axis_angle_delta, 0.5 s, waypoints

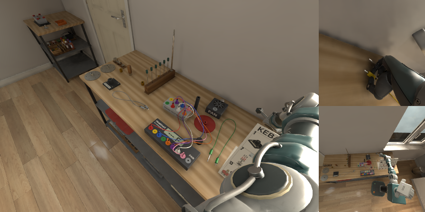R 141 -792 -3, -13 2 -99, -26 -97 1, 0, tips 18 35 105, 19 57 107, 7 44 66, -10 41 58, -21 40 53. Base. Camera 118 -47 741, 57 -33 -76, -51 -86 0

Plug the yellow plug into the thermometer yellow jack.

position: 0.9 1.2 5.5; rotation: -0.23 0.97 0.02 2.9; thumb: 0.2 1.3 -0.7; index: 0.3 -1.4 -0.8; middle: 0.0 0.0 -0.2; ring: -0.1 0.1 -0.2; little: 0.0 0.1 -0.2
base: 0.0 0.0 0.0
